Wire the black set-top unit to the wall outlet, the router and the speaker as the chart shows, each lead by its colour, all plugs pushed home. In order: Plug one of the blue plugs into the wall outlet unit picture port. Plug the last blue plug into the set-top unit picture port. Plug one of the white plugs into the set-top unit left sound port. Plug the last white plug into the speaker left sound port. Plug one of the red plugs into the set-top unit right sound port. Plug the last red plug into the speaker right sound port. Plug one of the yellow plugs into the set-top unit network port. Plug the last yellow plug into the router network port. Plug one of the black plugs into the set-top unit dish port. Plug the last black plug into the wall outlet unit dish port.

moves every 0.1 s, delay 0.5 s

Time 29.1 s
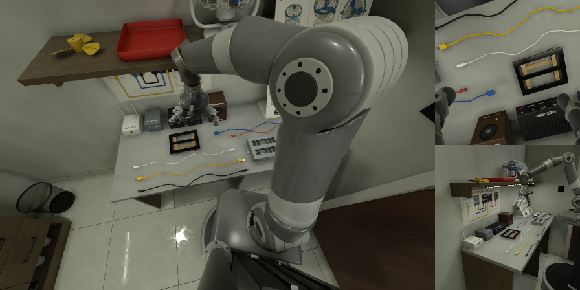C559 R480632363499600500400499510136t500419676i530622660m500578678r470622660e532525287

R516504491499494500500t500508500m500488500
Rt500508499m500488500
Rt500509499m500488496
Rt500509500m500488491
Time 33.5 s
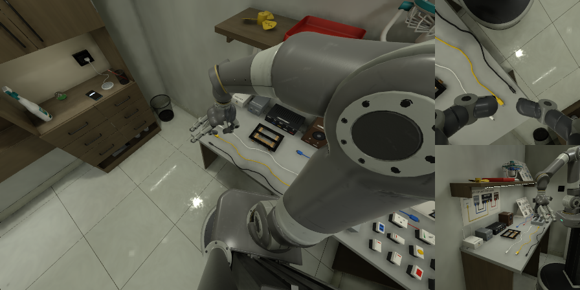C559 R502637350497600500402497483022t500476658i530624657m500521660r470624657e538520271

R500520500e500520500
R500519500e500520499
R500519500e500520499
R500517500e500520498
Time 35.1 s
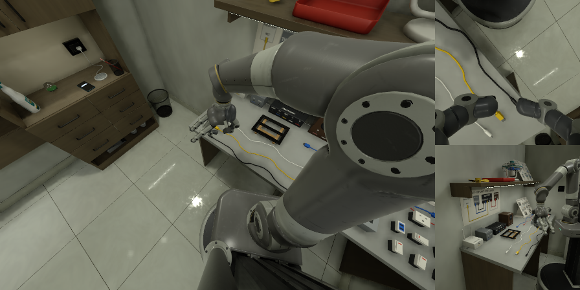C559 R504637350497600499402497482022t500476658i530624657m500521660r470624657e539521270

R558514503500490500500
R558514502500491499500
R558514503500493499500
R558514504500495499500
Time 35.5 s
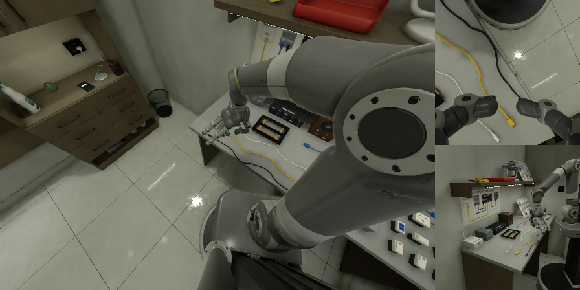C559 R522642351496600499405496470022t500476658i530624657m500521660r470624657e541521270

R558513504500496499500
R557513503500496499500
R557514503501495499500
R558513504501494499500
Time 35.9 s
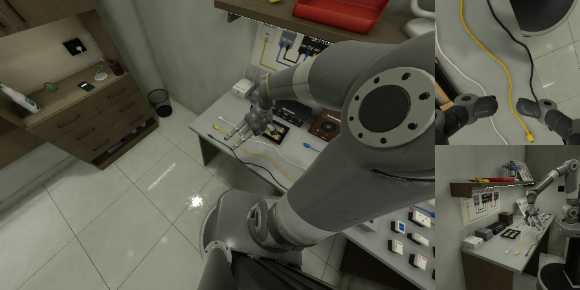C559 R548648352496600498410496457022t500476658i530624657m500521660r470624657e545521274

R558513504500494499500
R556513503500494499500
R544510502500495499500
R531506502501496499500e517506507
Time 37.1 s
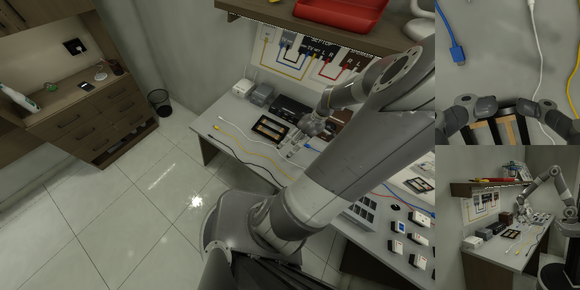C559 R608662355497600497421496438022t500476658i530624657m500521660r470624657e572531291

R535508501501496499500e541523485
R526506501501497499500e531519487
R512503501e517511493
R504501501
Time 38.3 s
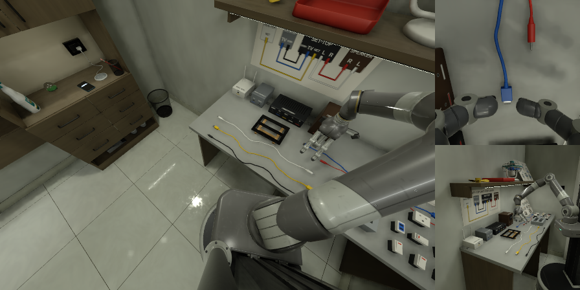C559 R635671357497600498428496431022t500476658i530624657m500521660r470624657e605547282

R500512500
R500509500
R500505500
hold
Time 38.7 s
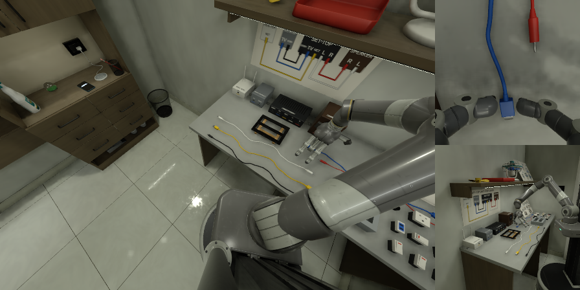C559 R635681356497600497425496434022t500476658i530624657m500521660r470624657e608551285

hold
Rt500504501m500496500
hold
Rt500504500m500495500
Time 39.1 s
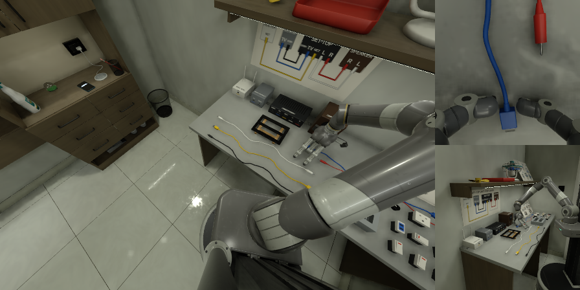C559 R635685357497600498425496434021t500476657i530624657m500521660r470624657e610553287

Rt500503500m500495500
Rt500503500m500495500
Rm500495500
Rt500503501m500495500
Rt500504501m500495500
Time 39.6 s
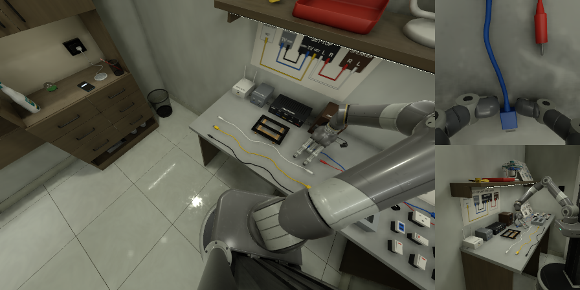C559 R635685357498600498425497434015t500479657i530624657m500518660r470624657e610553287

Rm500495500
Rt500504500
R499502499t500501499i500499501m500497498r500499501
Rt500503499i500495505m500494497r500495505
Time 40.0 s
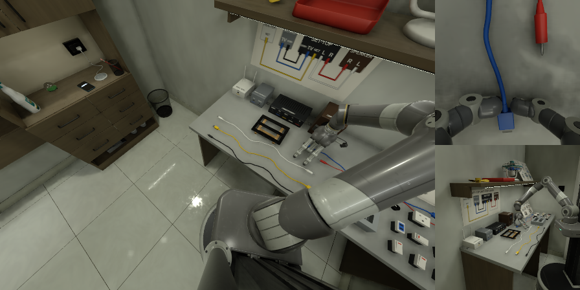C559 R635685357498600498425497434007t500482657i530624657m500512660r470624657e610553287

Ri500493506r500493506
Rt500503499i500493506r500493506
Ri500495504r500495504
Ri500495504r500495504
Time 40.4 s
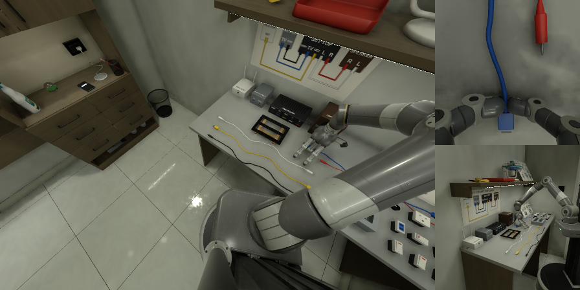C559 R635685357498600498425497434001t500484658i530624657m500509661r470624657e610553287

hold
R499501499
R499497500
R500493500
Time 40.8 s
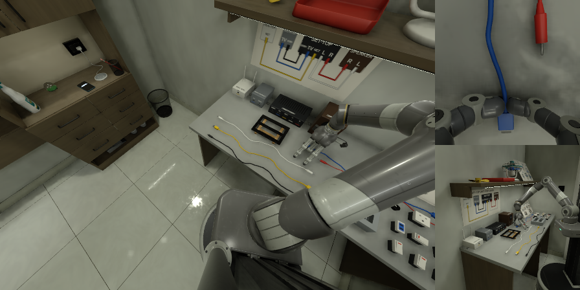C559 R635685357498600498425497434001t500484658i530617664m500508660r470617664e610553287

R500490500
R500488500
R500482500i500498501r500498501
R500475500i500499501m500496498r500499501
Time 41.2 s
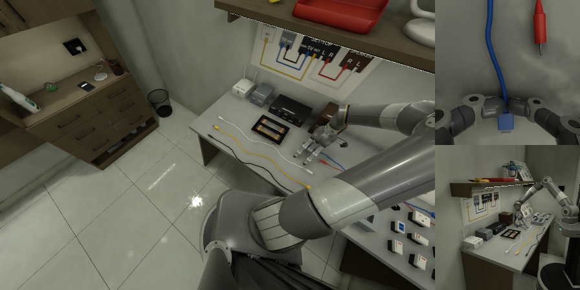C559 R635684357497600497425496434001t500484658i530614666m500508660r470614666e609553287

R500474500i500498501r500499501
R500477500
R500487500i500500499r500501499
R500496500i500498501
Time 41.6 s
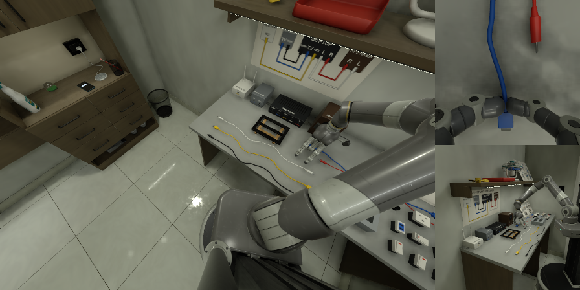C559 R635677357497600498425496434000t500484658i530612667m500508660r470612667e607550285

Ri500495503
hold
R498499501
R491498506
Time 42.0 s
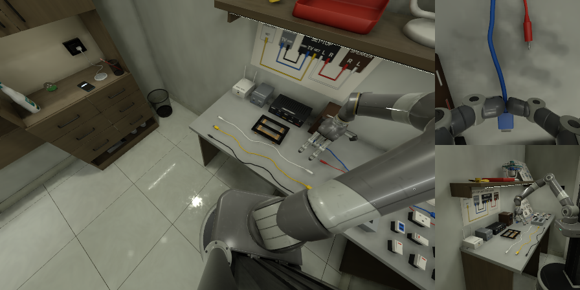C559 R635669357497600498425497434000t500485658i530611668m500508660r470612667e604546282

R481496513
R471494520500500499500
R463492526
R457490530501500499500
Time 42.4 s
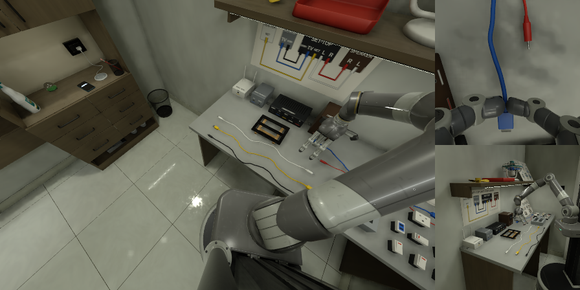C559 R634669357497600498425496434000t500485658i530606671m500508660r470610669e604546283

R453490533i500498501m500495497r500503498
R451489534t500504499i500497502
R450489535501500500500i500498501e486501520
R450490534501501500500e486502520
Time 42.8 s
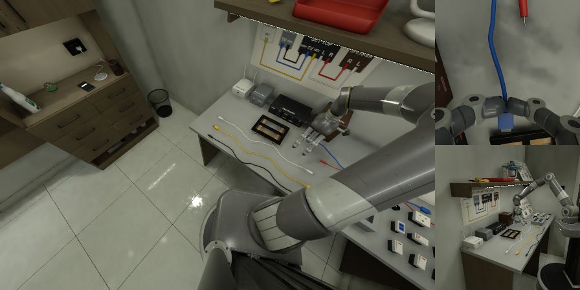C559 R623666365498600498425497434000t500485658i530606671m500508660r470610669e599544287

R450490532501502499500i500502499m500494497r500502499e484502522
R448490530501504499500i500503498
R445491526501507500500i500503498
R444492522500510500500r500502498
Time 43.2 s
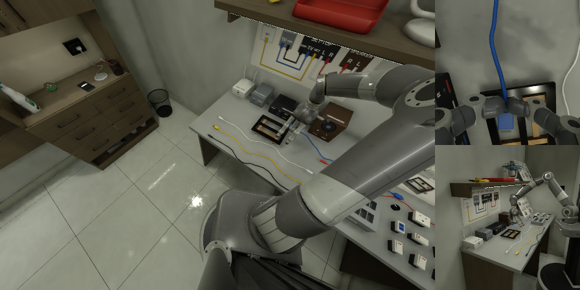C559 R601662380499600499425498434000t500485658i530604672m500508660r470612667e592543296

R443493518500513500500
R442494515501516500500
R441494511501519500500
R442495509500521501500
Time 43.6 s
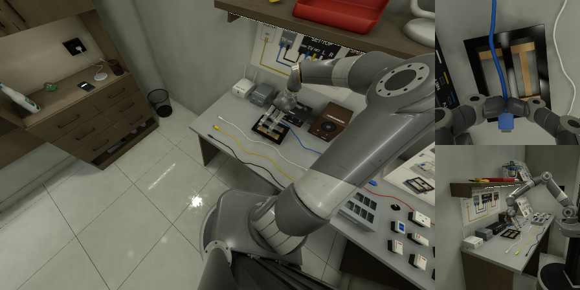C559 R575657395500600500419500441000t500485658i530606670m500508661r470612667e584543306

R444496508500523501500
R448497506500523500500
R453497505500523500500
R458499503501524501500
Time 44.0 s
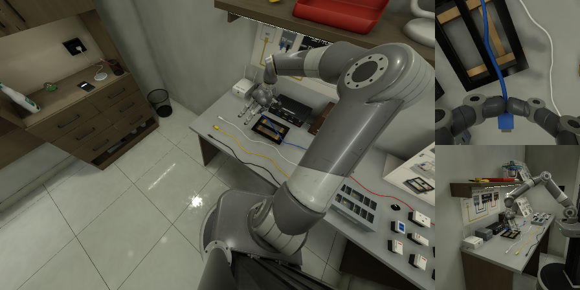C559 R552655401500600500408500461000t500485658i530607670m500508661r470609669e572543313

R464500503501524500500
R470501505500523500500
R479503509500523501500
R499508518501523501500e497511513
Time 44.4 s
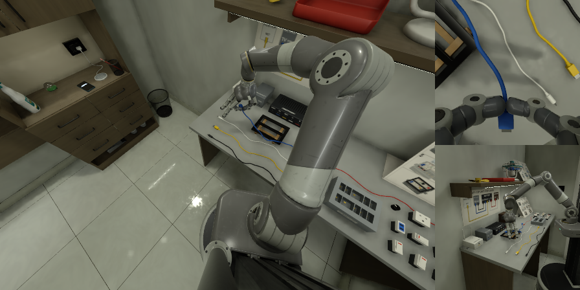C559 R527653404500600500400500501000t500485658i530607670m500508661r470609669e560544319

R519512526502521501500t500504498i500501500e505515515
R535515531502516501500e511518516
R544515532502511501500
R548515532502508501500
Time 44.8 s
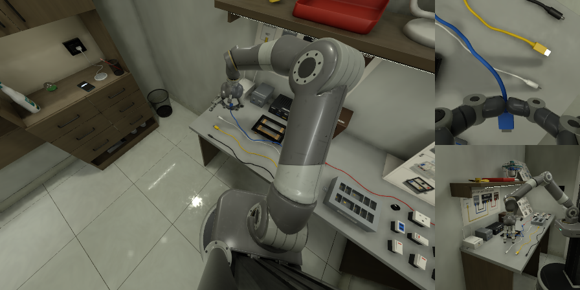C559 R516654406500600500405500532000t500485658i530607670m500508661r470609670e552546323

R548515530502507500500
R540516526502505500500
R532517521502504500500
R522519516
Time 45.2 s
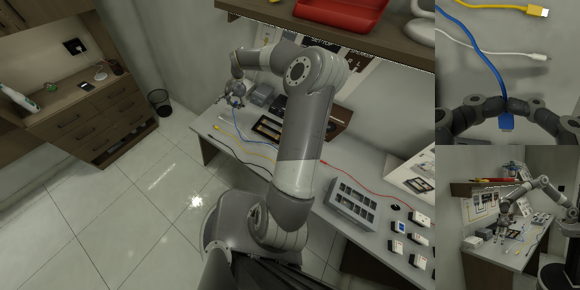C559 R529660419500600502417499556000t500485658i530608670m500508661r470609670e556554330

R514521512501501500500
R509521510
R507518508
R503511504
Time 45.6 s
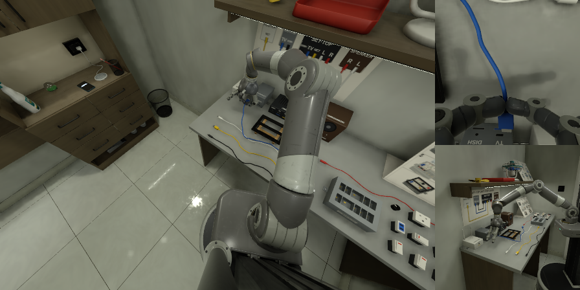C559 R547667431499600504422497563000t500485658i530608670m500508661r470609670e561564336

hold
hold
hold
R501500501499501498500
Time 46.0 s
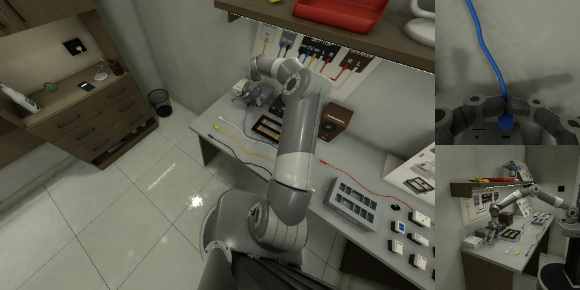C559 R552677435499600504423497564000t500485658i530608670m500508661r470609670e563572341

R502500503498501497500
R502500504498500497500
R503500503498500497500
R503500503497500497500
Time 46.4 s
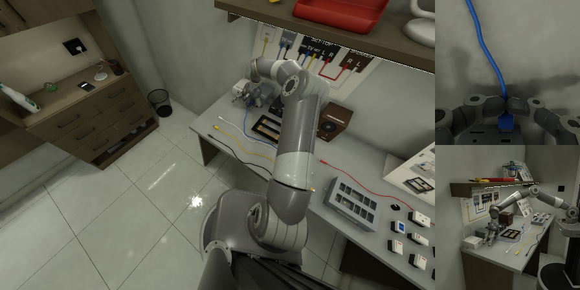C559 R552677436499600504423497564000t500485658i530608670m500508661r470609670e563572341

R503500504497500496500
R503500504498500496500
R502500503498500497500
R503500503
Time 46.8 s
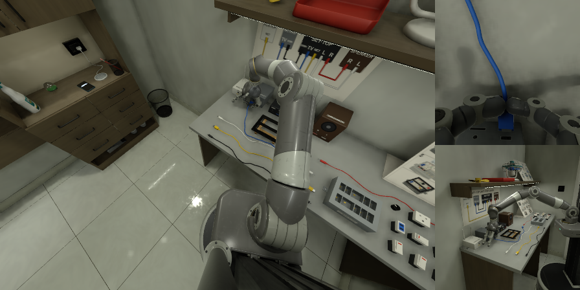C559 R553677437504600501423502564000t500485658i530608670m500508661r470609670e560575343

R503501503
R502500502
R502499503
R501499504i500499500r500505496
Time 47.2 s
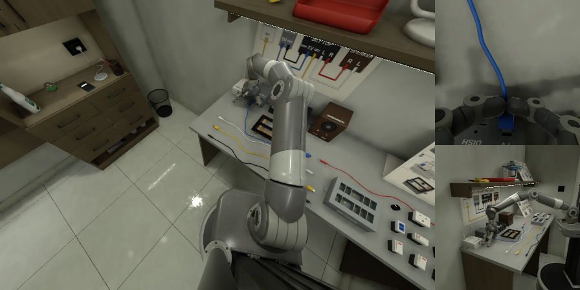C559 R554677438509600498424508564000t500485658i530608670m500508661r470609670e556580346

R500500504i500498501
R501499503i500498501
hold
R502500502i500501500
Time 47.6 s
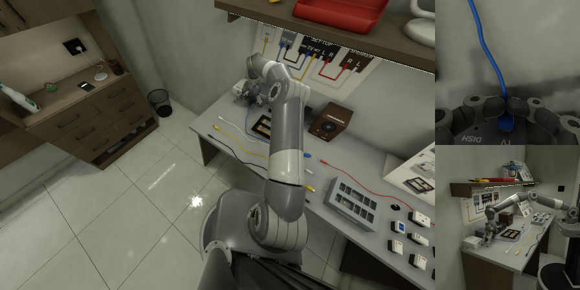C559 R555677440509600497424509564000t500485658i530608670m500508661r470609670e556581347

Ri500501499r500506495
Ri500501499
R503500503
R504499504
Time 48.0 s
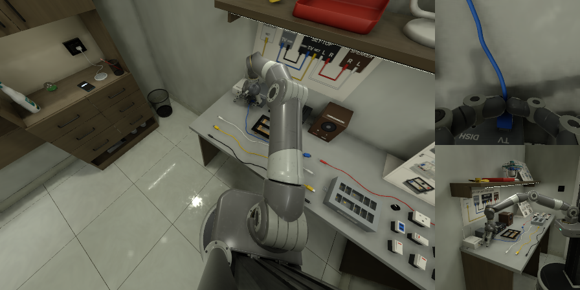C559 R555677440509600497424509564000t500485658i530606671m500508661r470608670e555582347

hold
hold
R504500504499498500500
R505500504
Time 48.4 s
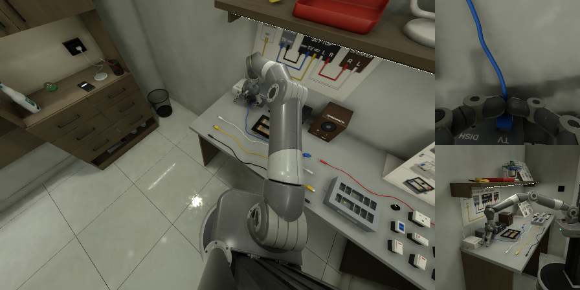C559 R555677441509600497424509564000t500485658i530607670m500508661r470608670e555583348

R506500505499497499500t500505497i500497502m500493496r500505497
R506499506499497499500i500494503m500492495r500503498
R506499506499497499500t500506497i500492504m500491495r500501499
R506500506499497500500i500493504r500498501
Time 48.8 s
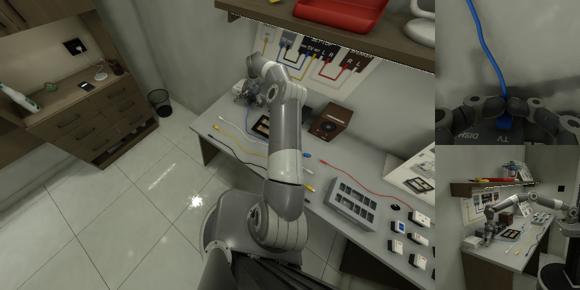C559 R555677441509600496423509563000t500485658i530607670m500508661r470608670e555584348

R505500505499497500500i500494503r500497502
R506500506499497499500r500495503
hold
R506500505500498500500
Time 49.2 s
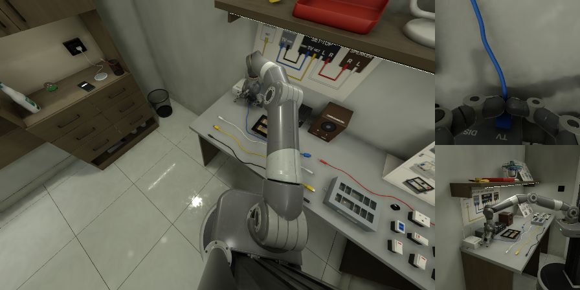C559 R556677442510599495421511560000t500485658i530602673m500507660r470611668e554587349

R506500505i500498501r500496502
hold
Rr500496502
R503500502r500496502
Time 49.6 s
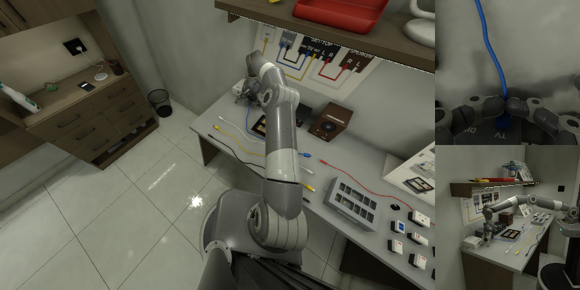C559 R556677442510599493420512558000t500485659i530596675m500507661r470606671e553590351

R500499499
Rt500503497i500508496m500496496r500505497
R500500499t500498498i500520489m500505498r500516490
Rt500495500i500522487m500510500r500516490
Rt500494500i500519487m500511500r500516489
